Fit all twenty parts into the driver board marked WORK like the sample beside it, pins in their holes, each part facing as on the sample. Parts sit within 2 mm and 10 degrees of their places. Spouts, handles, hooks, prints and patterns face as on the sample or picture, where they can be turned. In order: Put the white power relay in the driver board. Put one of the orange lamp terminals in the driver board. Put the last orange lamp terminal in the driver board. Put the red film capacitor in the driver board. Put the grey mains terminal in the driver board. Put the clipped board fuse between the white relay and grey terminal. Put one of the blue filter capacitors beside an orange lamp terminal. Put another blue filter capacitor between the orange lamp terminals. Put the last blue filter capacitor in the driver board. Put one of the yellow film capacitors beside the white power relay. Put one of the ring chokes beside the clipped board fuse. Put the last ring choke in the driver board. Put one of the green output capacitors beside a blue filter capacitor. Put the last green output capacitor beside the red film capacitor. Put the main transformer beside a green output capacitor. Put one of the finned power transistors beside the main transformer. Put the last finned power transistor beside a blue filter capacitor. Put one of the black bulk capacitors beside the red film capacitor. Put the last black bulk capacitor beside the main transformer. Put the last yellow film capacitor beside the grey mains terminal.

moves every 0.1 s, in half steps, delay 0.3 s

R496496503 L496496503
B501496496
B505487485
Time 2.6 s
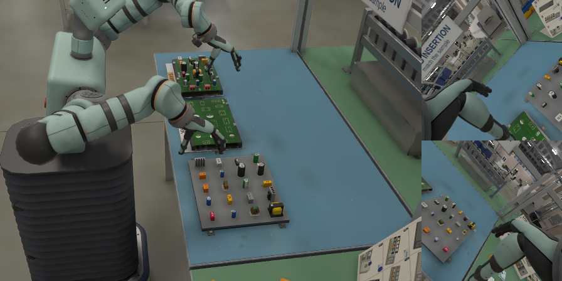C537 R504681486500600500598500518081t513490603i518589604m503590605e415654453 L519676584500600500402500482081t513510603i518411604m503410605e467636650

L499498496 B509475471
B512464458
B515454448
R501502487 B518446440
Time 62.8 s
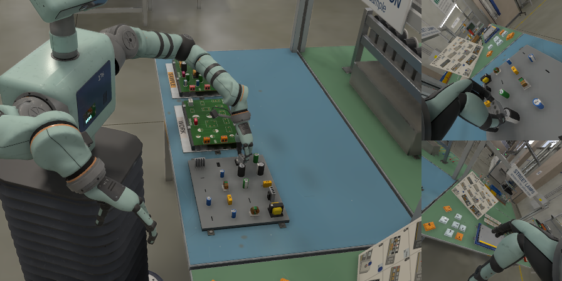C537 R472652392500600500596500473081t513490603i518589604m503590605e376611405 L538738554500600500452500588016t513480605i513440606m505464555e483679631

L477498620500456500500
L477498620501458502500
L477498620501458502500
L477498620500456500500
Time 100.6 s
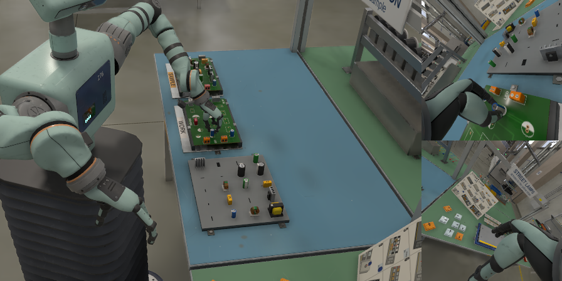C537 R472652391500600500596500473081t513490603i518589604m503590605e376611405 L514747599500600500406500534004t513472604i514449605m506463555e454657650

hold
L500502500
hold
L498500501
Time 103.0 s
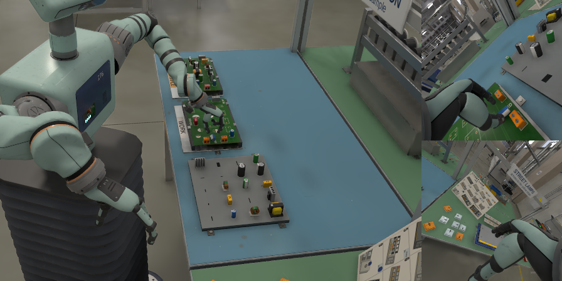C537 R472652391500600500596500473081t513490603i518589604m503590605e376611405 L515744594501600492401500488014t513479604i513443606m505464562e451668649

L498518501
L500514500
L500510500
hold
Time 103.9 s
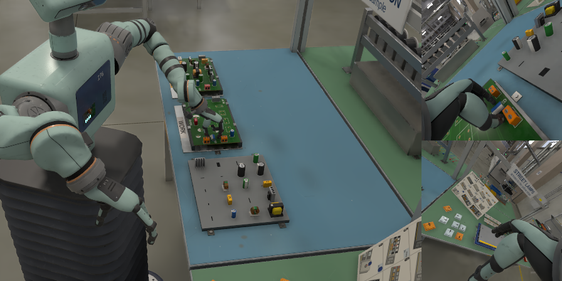C537 R472652391500600500596500473081t513490603i518589604m503590605e376611405 L515750594501600492401500489014t513479604i513443606m505464562e449674648

Lt500497500i501506500
Lt500497500i501506500
Lt500499500i500504499
Lt501494498i501507497m500500498
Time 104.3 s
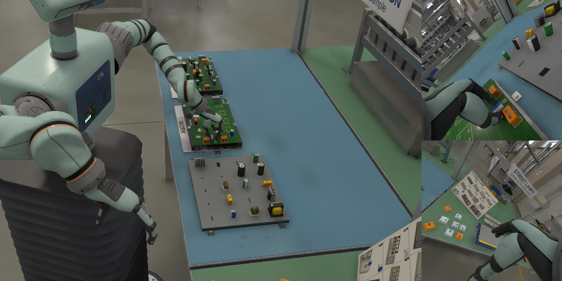C537 R472652391500600500596500473081t513490603i518589604m503590605e376611405 L515750594501600492401500489007t513475604i513448606m505464562e449674648

Lm501500497
L497488502t501491498i501507498
L496480508500498500500m500500497
L488480524500486500500m500500497
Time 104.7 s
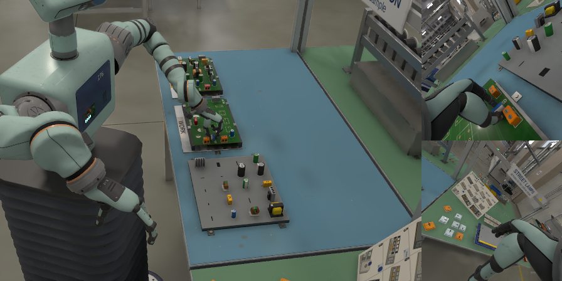C537 R472652391500600500596500473081t513490603i518589604m503590605e376611405 L515750594501600492401500489005t513475605i513451606m505464562e449674648

L480486543500474500500i501508498
L476494551500470500500
L476500551500470500500t500493498m500500498
L482504536500478500500
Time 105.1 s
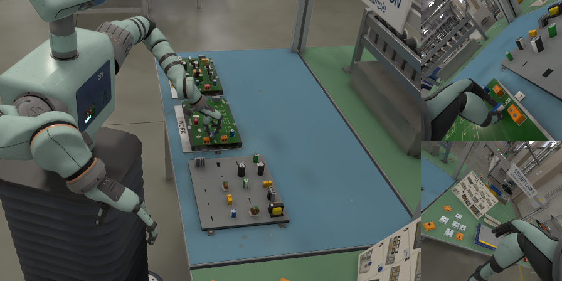C537 R472652391500600500596500473081t513490603i518589604m503590605e376611405 L514747597501600492401500484004t513474605i513451606m505463558e448671649

L490508523500490500500
hold
hold
hold
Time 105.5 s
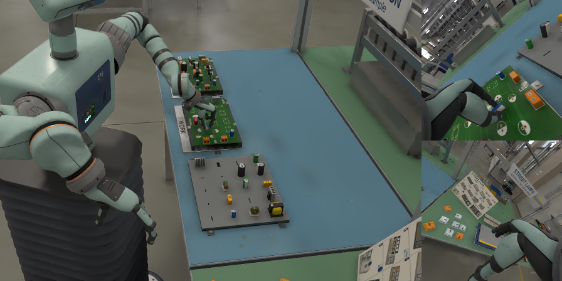C537 R472652391500600500596500473081t513490603i518589604m503590605e376611405 L510747606503600492406500466004t513474605i513451606m505463556e442668650

L498502501
L498506501
L500506500502498499500
L500504500t501494499i501506498
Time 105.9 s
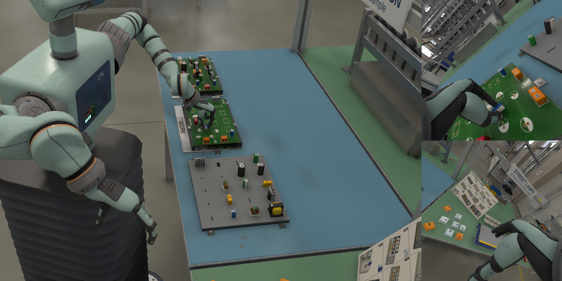C537 R472652391500600500596500473081t513490603i518589604m503590605e376611405 L509748608503600492407500463004t513474605i513451606m505463556e441668650

L500500500500500500500t500498500i500502500
Lt500501500i500499500
Lt500501500i500499500
Lt500502500i500498500
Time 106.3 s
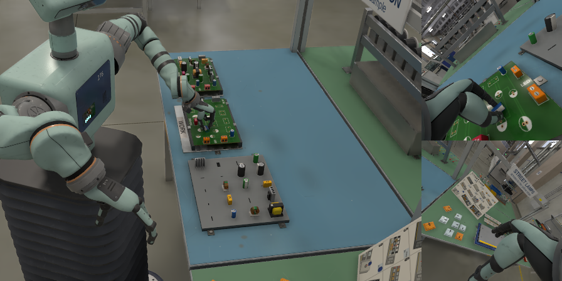C537 R472652391500600500596500473081t513490603i518589604m503590605e376611405 L509750608503600493407500463005t513474605i513451606m505463556e440670650

Lt500502500i500497500
Lt500505499i499493499m500500501
Lt500506500i499492499m500500504
Lt500503500
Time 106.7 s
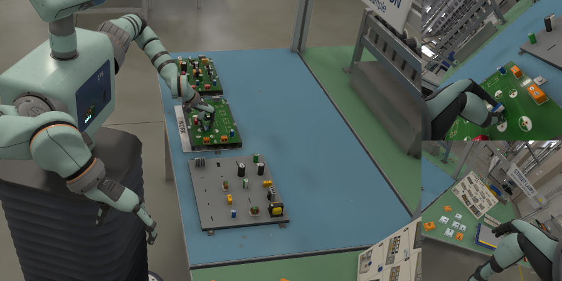C537 R472652391500600500596500473081t513490603i518589604m503590605e376611405 L509750608503600492407500463007t512476605i513450606m505463556e441670650

Lt501500500i500497500m500500504
Lt500499500
L499494498m500500502
L499490498m500500502
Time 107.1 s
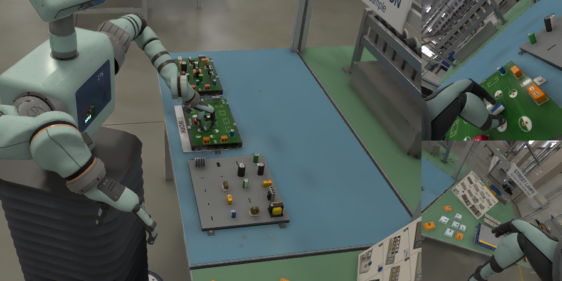C537 R472652391500600500596500473081t513490603i518589604m503590605e376611405 L509750608503600492407500463016t512481605i512442605m506463559e441670650

L500484500506500501500e512484503
L500478497515500506500e526492498
L502482493536500515500
L503490490558500524500
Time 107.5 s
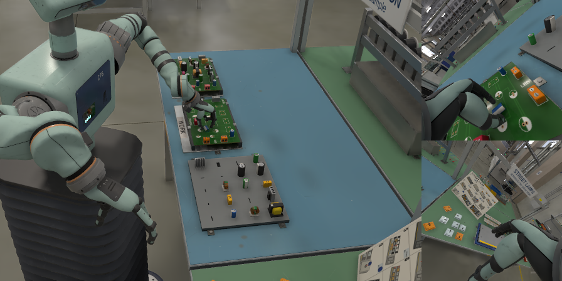C537 R472652391500600500596500473081t513490603i518589604m503590605e376611405 L509749608503600493407500463015t512480605i513441606m506464562e441670650

L504494485569502528500
L504496482572502529500
L506498481568502527500
L504500482560502523500
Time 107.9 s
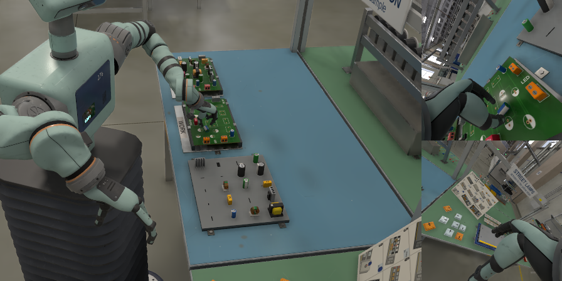C537 R471652391500600500596500473081t513490603i518589604m503590605e376611405 L509746608493598518407500463015t512480605i513441606m506464562e449676647

L500500487536502515500
L498498494514502505500
hold
L498500501500500500500
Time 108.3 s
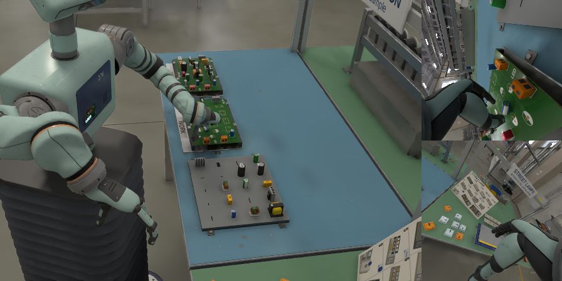C537 R472653391500600500596500473081t513490603i518589604m503590605e376611405 L510745605475572564407500464015t512480605i513441606m506464562e456702631

hold
hold
L500504503
L498512504501500502500
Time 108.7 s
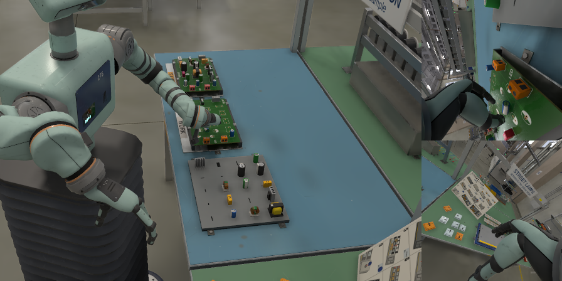C537 R472652391500600500596500473081t513490603i518589604m503590605e376611405 L510745605475570567407500465015t512480605i513441606m506464562e456705628

L497516502
L498516501
L498512501
L498508501t500496500i500504500
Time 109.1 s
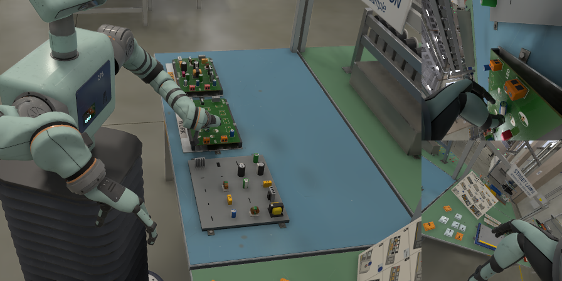C537 R472653391500600500596500473081t513490603i518589604m503590605e376611405 L510747605474570567406500465015t512480605i513441606m506464562e457705628

Lt500494500i500506500
Li500506500
Lt500495500i500506500
Lt500495500i501506500
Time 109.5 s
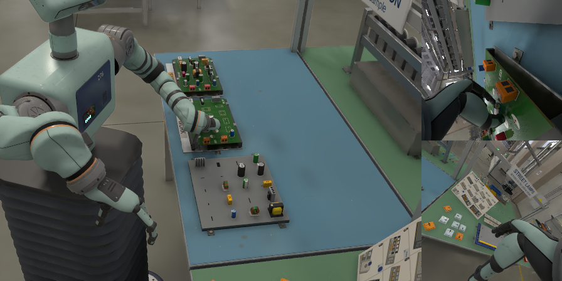C537 R472653391500600500596500473081t513490603i518589604m503590605e376611405 L509750605474569567407500464014t512480605i513442606m506464562e458704628

Lt500495500i501507500
Lt501497499i501504499
Lt501494498i501507497m500500498
L498496501m500500497
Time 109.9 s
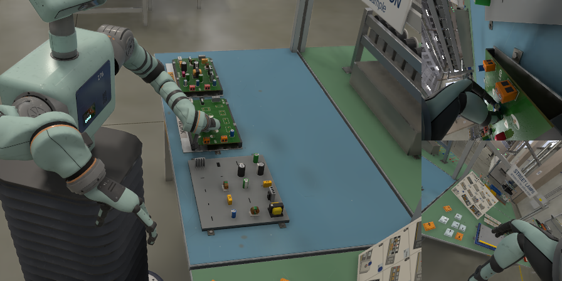C537 R472653391500600500596500473081t513490603i518589604m503590605e376611405 L509750605474570567407500465005t512474605i513449606m506463562e458704628

L500484500t501490498i501509498e501496504
L500470500496500498500m500500497
L501464502474492489500
L502468503452484479500
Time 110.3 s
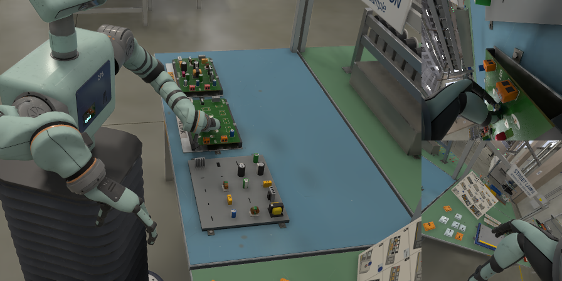C537 R472653391500600500596500473081t513490603i518589604m503590605e376611405 L509750605474570567407499464004t513473605i513450605m506463560e458704628

L501476502437478470500t501492498i502510497m500500497
L501482502434476465500
L502488499433478460500
L502492496433478458500
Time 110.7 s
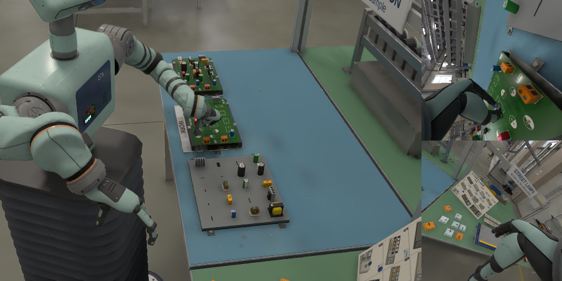C537 R472653391500600500596500473081t513490603i518589604m503590605e376611405 L510744605479587545410500457004t513473605i513450607m506463558e456698634

L502496496434478455500
L500500497436476451500
L499504496439476448500
L498508497443478448500e385546464
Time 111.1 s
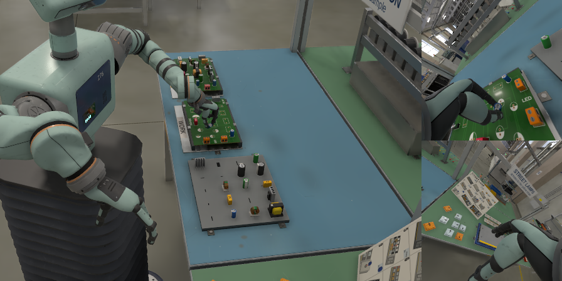C537 R472652391500600500596500473081t513490603i518589604m503590605e376611405 L512743602504600495419500442004t513473605i514450606m506463555e444684645

L498516497458482457500e407554453
L499520496472486469500
L499514496485492484500
hold
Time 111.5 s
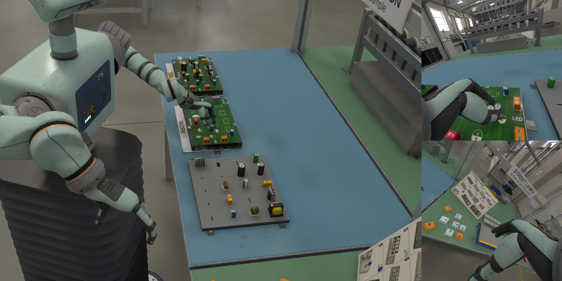C537 R471652391500600500596500473081t513490603i518589604m503590605e376611405 L513743600542580458429500429004t513473605i514450606m506463555e421687643

hold
hold
hold
hold
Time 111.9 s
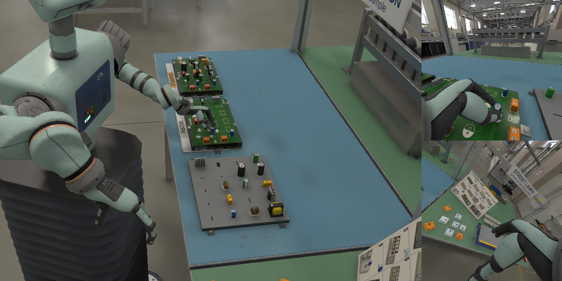C537 R471652391500600500596500473081t513490603i518589604m503590605e376611405 L513745599552571453433500426004t513473605i514450606m506463555e412695636

L500504500500502500500
L501508502
L501508502500502500500
L501504502
L501502502
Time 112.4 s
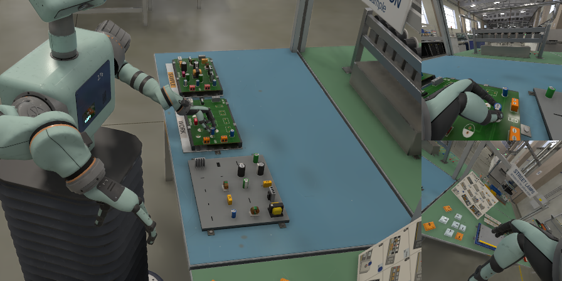C537 R472652391500600500596500473081t513490603i518589604m503590605e376611405 L513746599552571453433500426004t513473605i514450606m506463555e412695636

L501502502
L500502500
hold
L500500500
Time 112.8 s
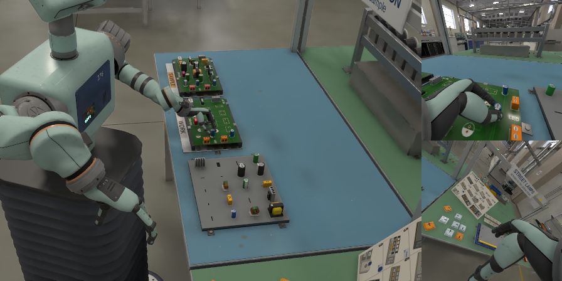C537 R472652391500600500596500473081t513490603i518589604m503590605e376611405 L514748600552571452432500427004t513473605i514450606m506463555e412696635

hold
hold
hold
L498500501
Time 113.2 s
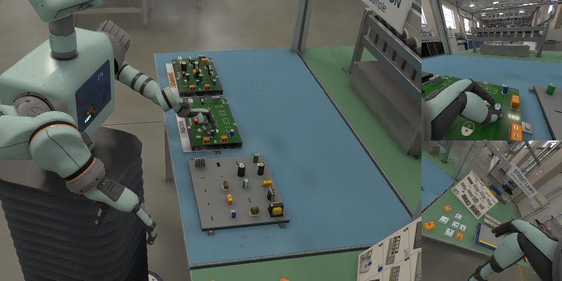C537 R471652391500600500596500473081t513490603i518589604m503590605e376611405 L514748600552571452432500427004t513473605i514450606m506463555e412696635

hold
L500502500
hold
hold
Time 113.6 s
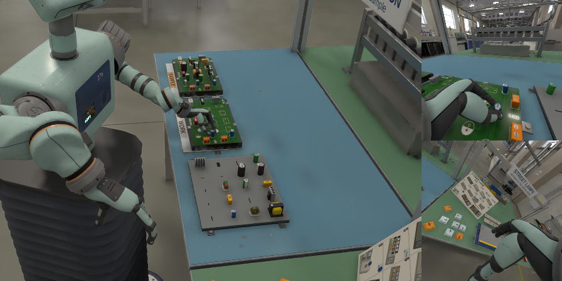C537 R472652391500600500596500473081t513490603i518589604m503590605e376611405 L513749600552571452432500427004t513473605i514450606m506463555e412696635

Lt500494498i500507498
Lt500498499i500502499
Lt500501500i500499500
Lt500501500i500499500
Lt500502500i500498500
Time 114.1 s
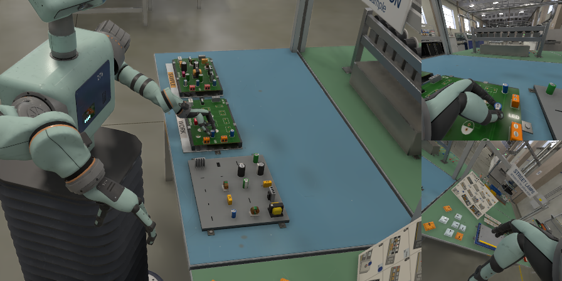C537 R471652391500600500596500473081t513490603i518589604m503590605e376611405 L513749600552571452432500427004t514473605i513450606m506463555e412696635

Lt500502500i500497500
Lt500505500i500494500m500500501
Lt500506499i500493499m500500502
Lt499503499i499495499
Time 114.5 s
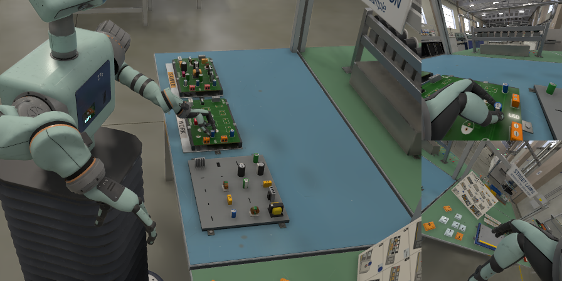C537 R472652391500600500596500473081t513490603i518589604m503590605e376611405 L514749600552571452432500427007t514475605i513448606m506463555e412696635

Li499498499m500500502
L500494500m500500505
L500478500
L502462496
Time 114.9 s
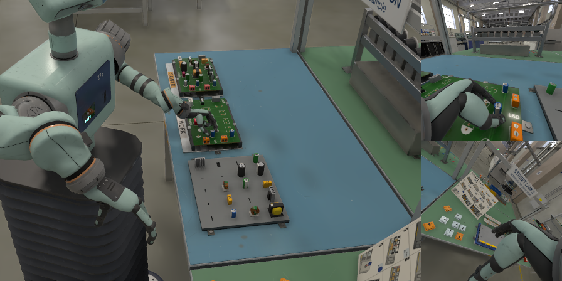C537 R472652391500600500596500473081t513490603i518589604m503590605e376611405 L514749600552571452432500427015t513480604i513442605m506463557e412696635

L506462468501506502500e522488516
L512468436504516505500e546498515
L520478407513534510500e587496522
L527488387520552517500
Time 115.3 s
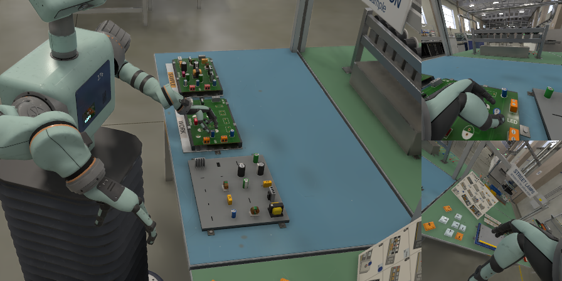C537 R471652391500600500596500473081t513490603i518589604m503590605e376611405 L514744598551571452432500427014t513480604i513442605m506464562e412695636

L527492380526562518500
L527494377529566516500
L526494375531568512500
L523494375532568506500e647502452
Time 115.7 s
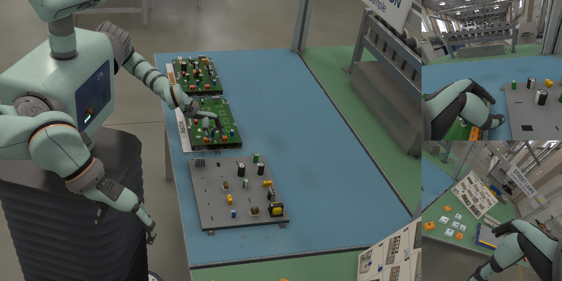C537 R471652391500600500596500473081t513490603i518589604m503590605e376611405 L518741576530581449413500450014t513480604i513442605m506463562e430694640

L522494373532568503500
L524494372533568500500
L523494370531568494500
L521494372530568490500
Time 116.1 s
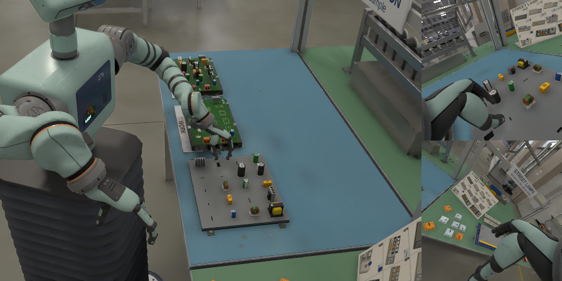C537 R472653391500600500596500473081t513490603i518589604m503590605e376611405 L522741550502593463400501498014t513480604i513442605m506463562e462695634

L519498376528564487500
L517502382524558485500
L512510403514540489500
L508518427508522494500
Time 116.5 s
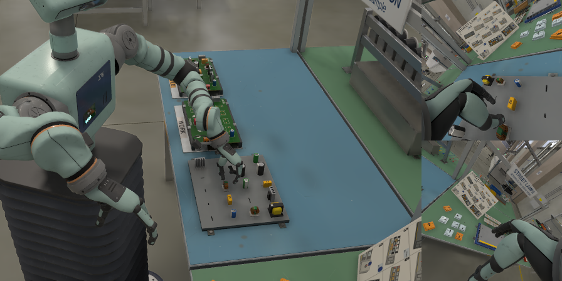C537 R472653391500600500596500473081t513490603i518589604m503590605e376611405 L527741522494599489412500547014t513480604i513442605m506463562e487697614

L505522456502510496500
L501518482
L500510497
hold
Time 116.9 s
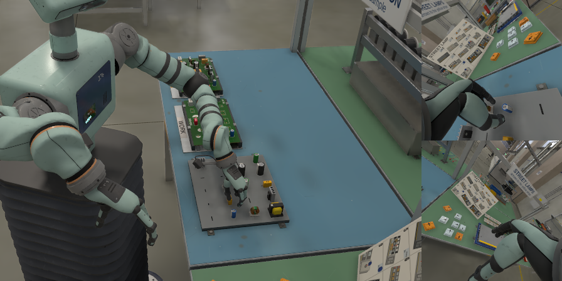C537 R472653391500600500596500473081t513490603i518589604m503590605e376611405 L530744503499600501426499568014t513480604i513442605m506463562e498697593

hold
hold
L500506500
L500514500
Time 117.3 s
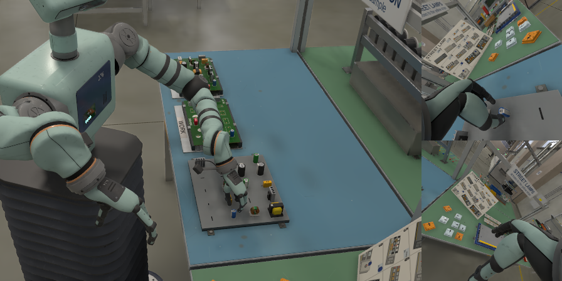C537 R472652391500600500596500473081t513490603i518589604m503590605e376611405 L530747502500600500427500568014t513480604i513442605m506463562e497698591

L498518501
L498518501
L500516503
L498510504t500498500i500503500
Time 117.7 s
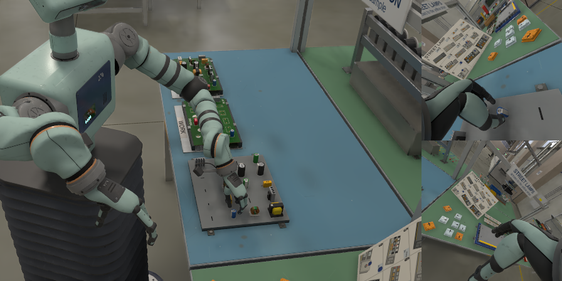C537 R472653391500600500596500473081t513490603i518589604m503590605e376611405 L531749502500600500427500568014t513480604i513442605m506463562e497699590

Lt500495500i500505500
hold
L498498501t500496500i501505500
Lt500496500i501505500
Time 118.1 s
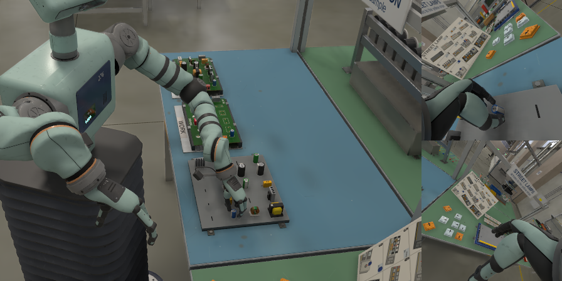C537 R472653391500600500596500473081t513490603i518589604m503590605e376611405 L531753502500600500427500568013t513479604i513443605m506463562e496701590

Li501505500
Lt500496500i500505500
Lt500498499i500503499
L500494503t501495498i501506498m500500498
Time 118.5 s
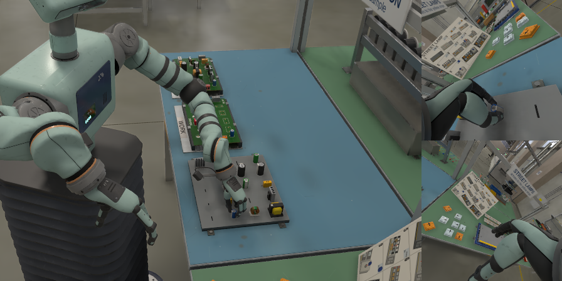C537 R472653391500600500596500473081t513490603i518589604m503590605e376611405 L530753502500600500427500568006t513474604i513448606m506463562e496701590

L500482503m500500497
L500466503t500492498i501507498
L497448512m500500497e515476516
L490434527500496500500m500500497e513470530
L481442562500480500500
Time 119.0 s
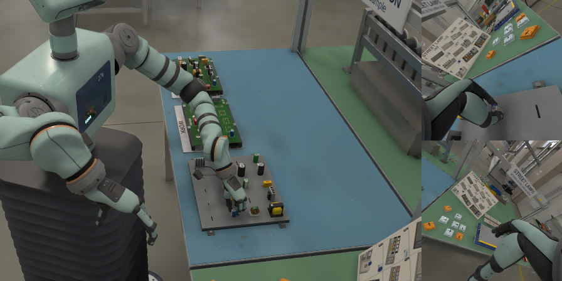C537 R472653391500600500596500473081t513490603i518589604m503590605e376611405 L531751502500600500427500568005t513474604i513450605m506463560e496700590

L471458594500462500500
L466478611500450500500t501493499m500500498
L463492618501442502500
L465498619501436502500
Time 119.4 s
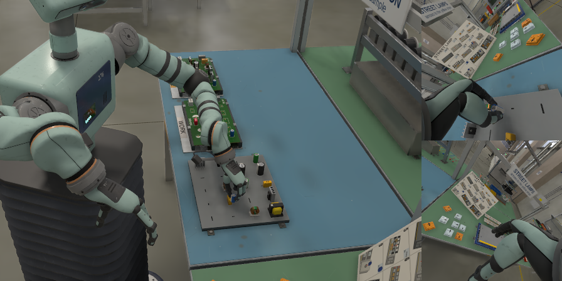C537 R472653391500600500596500473081t513490603i518589604m503590605e376611405 L529740509500600500422500563004t512473604i513450606m506463557e497696597

L463498618500436500500
L463498618502436499500e438504561
L463500620503436500500e438498557
L463500620503436500500e434498555
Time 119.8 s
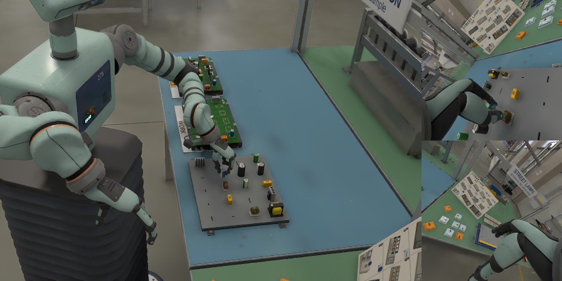C537 R472652391500600500596500473081t513490603i518589604m503590605e376611405 L521737533500600500403500526004t513473605i513450606m506463555e486698614

L463500620501436502500
L463500620501436502500
L463500618503438500500
L465506614504442499500
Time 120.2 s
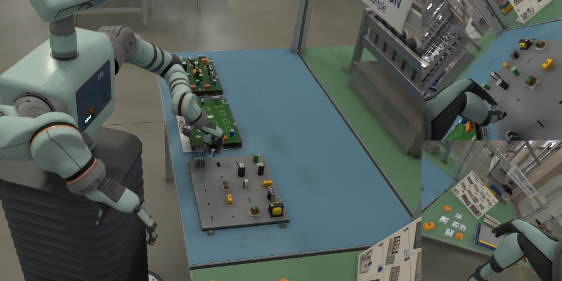C537 R472653391500600500596500473081t513490603i518589604m503590605e376611405 L513737559500600499402500479004t513473605i513450606m506463555e472697627

L467512605503450500500e424484535
L474522585503466500500e434482529
L481532562502484499500
L489530536502494499500
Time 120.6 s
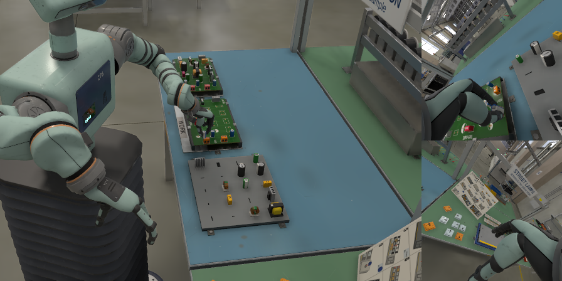C537 R472652391500600500596500473081t513490603i518589604m503590605e376611405 L506737584500600499421500438004t513473605i513450606m506463555e456693638

L495522514
L498512504
hold
hold
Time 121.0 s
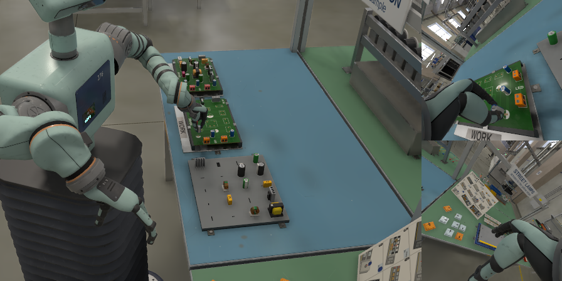C537 R471652391500600500596500473081t513490603i518589604m503590605e376611405 L502743597500600500432500427004t513473605i513450606m506463555e446688643

hold
L499502498
L500508497
L499508498
L498504501
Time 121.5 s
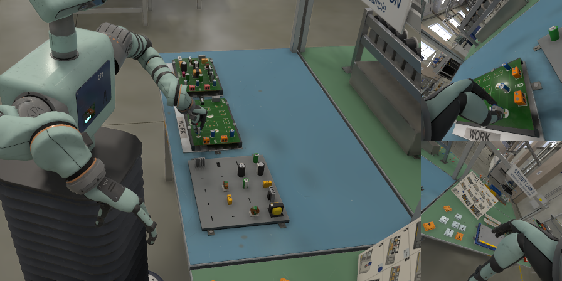C537 R472652391500600500596500473081t513490603i518589604m503590605e376611405 L502745598500600500432500427004t513473605i513450606m506463555e446689643

L500502503
L500502503
L498502501
L499500498
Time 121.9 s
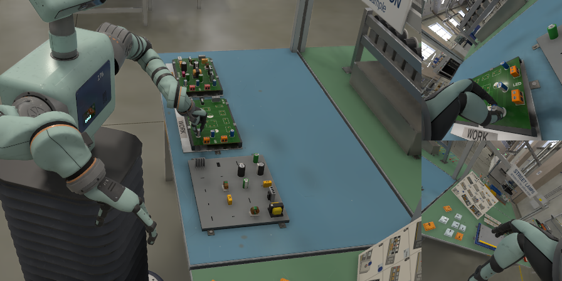C537 R472652391500600500596500473081t513490603i518589604m503590605e376611405 L502747597500600500432500426004t513473605i513450606m506463555e445690642

L499500498
hold
hold
hold
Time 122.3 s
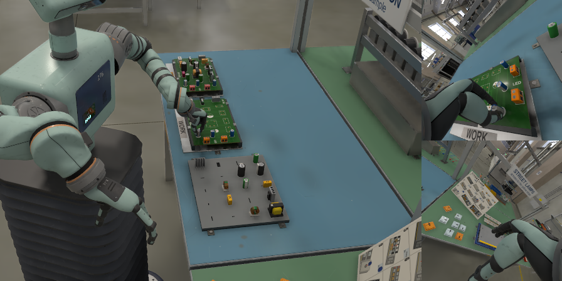C537 R472652391500600500596500473081t513490603i518589604m503590605e376611405 L502748598500600500432500427004t513473605i513450606m506463555e445690642

Lt501496499i501504499
Lt500500499i500501500
Lt500501500i500499500
Lt500502500i500498500
Lt500502500i500498499
